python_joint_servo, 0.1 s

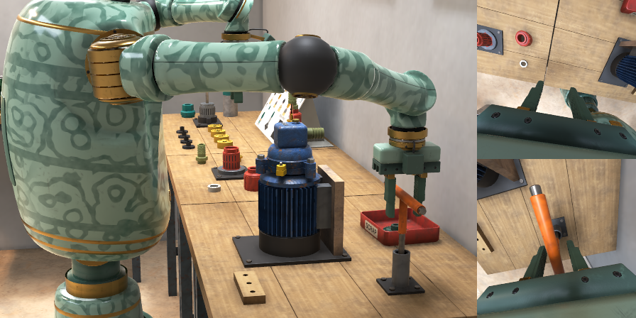R joints 103 35 -111 79 -107 87 -73, 564 -235 151, 0 0 -100, 100 -1 0, 40. L joints 135 78 -116 132 140 -113 90, 344 326 279, 0 -1 -100, -1 -100 1, 49. Torso joints 322. Base. Camera 56 -1556 582, 15 96 -23, 99 -15 -1
right.servo_j([1.802, 0.614, -1.936, 1.379, -1.870, 1.527, -1.282])
right.gripper.move(0.040)
left.servo_j([2.362, 1.358, -2.031, 2.312, 2.442, -1.970, 1.566])
left.gripper.move(0.049)
torso.move(0.322)
base.move(0.000, 0.000, 0.000)

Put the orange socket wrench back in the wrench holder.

right.servo_j([1.888, 0.627, -1.934, 1.406, -1.852, 1.609, -1.314])
right.gripper.move(0.065)
